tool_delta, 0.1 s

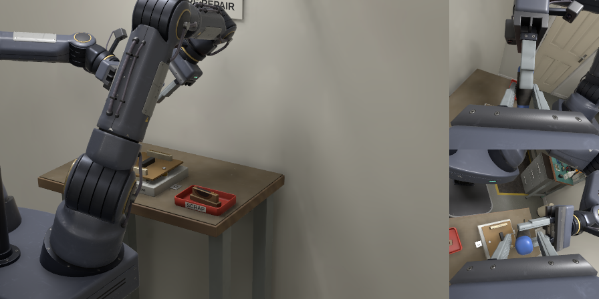R -174 517 1713, -70 70 11, -56 -64 53, 54. L -186 531 1715, 77 35 -54, -46 -30 -84, 33. Base. Camera 769, 0 37 93, 100 0 0

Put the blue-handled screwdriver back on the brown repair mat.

R499500462500500500500 L499499500501500500467 B500500500
